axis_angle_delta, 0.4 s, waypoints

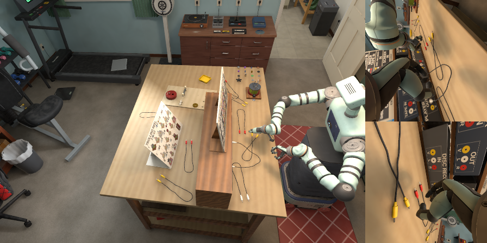R 599 -39 69, 1 -58 -81, 100 3 0, 10, tips 15 24 90, 15 56 91, 5 37 62. L 506 203 127, 57 27 -77, -43 90 0, 9, tips 14 -24 90, 15 -55 92, 5 -36 62. Base. Camera 918 1043 1413, 14 -64 -76, -99 -14 -6

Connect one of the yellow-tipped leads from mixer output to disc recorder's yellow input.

right position: 0.2 0.2 -6.1; rotation: 0.89 -0.46 -0.07 0.3; gripper: 1.0; thumb: 0.0 0.0 0.0; index: 0.0 0.1 0.0; middle: 0.0 0.0 0.0
left position: 0.0 0.0 0.0; gripper: 1.0; thumb: 0.1 0.0 0.0; index: 0.0 0.0 0.0; middle: 0.0 0.0 -0.1
base: 0.0 0.0 0.0
